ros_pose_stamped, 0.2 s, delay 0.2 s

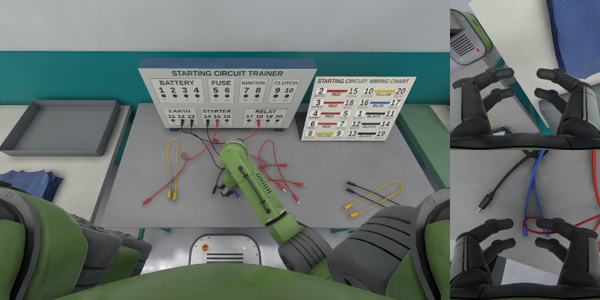R 347 -35 863, -5 -4 -100, 54 -84 0, 32, tips 18 -24 131, 18 24 131, -18 24 131, -18 -24 130. L 244 644 976, 6 -4 -100, 44 90 -1, 33, tips 19 24 131, 18 -24 131, -18 -24 131, -18 24 131. Base. Head 0 60. Camera 98 2 1597, 50 0 -87, 0 -100 0
right_pose: {position: {x: 0.3471, y: -0.0350, z: 0.8630}, orientation: {x: 0.959, y: 0.280, z: -0.031, w: 0.010}}
right_gripper: {position: 0.0324}
right_thumb: {thumb_x: 0.0184, thumb_y: -0.0242, thumb_z: 0.1308}
right_index: {index_x: 0.0184, index_y: 0.0242, index_z: 0.1307}
right_middle: {middle_x: -0.0184, middle_y: 0.0243, middle_z: 0.1307}
right_ring: {ring_x: -0.0184, ring_y: -0.0242, ring_z: 0.1303}
left_pose: {position: {x: 0.2440, y: 0.6443, z: 0.9758}, orientation: {x: 0.228, y: 0.973, z: -0.011, w: 0.035}}
left_gripper: {position: 0.0327}
left_thumb: {thumb_x: 0.0187, thumb_y: 0.0244, thumb_z: 0.1308}
left_index: {index_x: 0.0184, index_y: -0.0243, index_z: 0.1312}
left_middle: {middle_x: -0.0184, middle_y: -0.0243, middle_z: 0.1310}
left_ring: {ring_x: -0.0184, ring_y: 0.0242, ring_z: 0.1309}
base: {forward: 0.0000, left: 0.0000, turn_left: 0.000}
head: {pan: 0.001, tilt: 1.047}

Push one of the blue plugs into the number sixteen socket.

right_pose: {position: {x: 0.3461, y: -0.0351, z: 0.8595}, orientation: {x: 0.959, y: 0.282, z: -0.029, w: 0.018}}
right_gripper: {position: 0.0304}
right_thumb: {thumb_x: 0.0184, thumb_y: -0.0212, thumb_z: 0.1308}
right_index: {index_x: 0.0184, index_y: 0.0217, index_z: 0.1307}
right_middle: {middle_x: -0.0184, middle_y: 0.0219, middle_z: 0.1307}
right_ring: {ring_x: -0.0184, ring_y: -0.0217, ring_z: 0.1303}
left_pose: {position: {x: 0.2441, y: 0.6444, z: 0.9757}, orientation: {x: 0.228, y: 0.973, z: -0.011, w: 0.035}}
left_gripper: {position: 0.0325}
left_thumb: {thumb_x: 0.0187, thumb_y: 0.0243, thumb_z: 0.1308}
left_index: {index_x: 0.0184, index_y: -0.0244, index_z: 0.1311}
left_middle: {middle_x: -0.0184, middle_y: -0.0245, middle_z: 0.1309}
left_ring: {ring_x: -0.0184, ring_y: 0.0243, ring_z: 0.1308}
base: {forward: 0.0001, left: 0.0000, turn_left: 0.000}
